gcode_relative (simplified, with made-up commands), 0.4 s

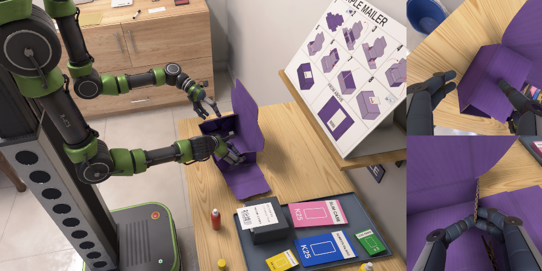R 573 -79 37, 72 -6 -70, -7 -100 1, 0, tips 0 -5 141, 12 12 145, -12 9 144. L 509 151 88, 41 -31 -86, 49 -72 49, 76, tips 0 53 145, 12 -40 147, -12 -40 147. Base. Camera 329 -877 945, 10 72 -68, 98 -20 -8

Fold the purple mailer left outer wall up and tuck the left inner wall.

T2 G91 G1 X0.2 Y-0.2 Z-0.5 A0.0 B0.0 C0.4 S76.5
T2 M100 (thumb) 0.0 -6.4 0.9
